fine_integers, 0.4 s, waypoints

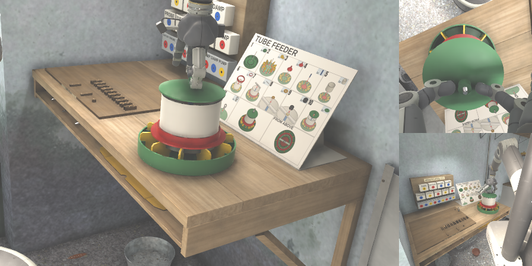R 700 1 1045, -1 5 -100, -17 98 5, 34, tips 0 -30 157, 30 122 159, 0 28 160, -30 121 160. Camera 703 -1223 1433, 2 92 -40, 100 2 10
69959,105,104538,2709,-31265,-771,3443,0,-2996,15730,3034,12195,15913,0,2778,16021,-3034,12089,16038

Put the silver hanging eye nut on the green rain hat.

69979,101,105228,2705,-31264,-769,3424,0,-2958,15813,3034,12408,15711,0,2820,15987,-3034,12589,15638
